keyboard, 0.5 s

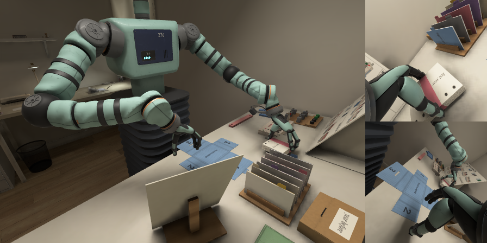R -8 329 498, 0 100 0, 89 0 47, 68, tips 13 -1 105, 18 79 105, 4 80 105. L 368 379 584, 0 100 0, -55 0 84, 79, tips 12 6 104, 18 -87 105, 3 -84 106. Base. Camera 422, -2 41 91, 100 6 0

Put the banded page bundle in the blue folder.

L> a43 r19 w1 e30 x15
